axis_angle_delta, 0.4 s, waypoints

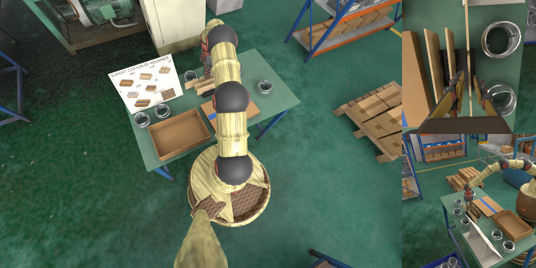R 672 -417 132, -1 1 -100, 97 -23 -1, 22. Base. Camera 26 149 1018, 30 -24 -92, -62 -78 0

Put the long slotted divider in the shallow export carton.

position: 0.0 0.1 -3.4; rotation: -0.53 -0.85 0.03 0.2
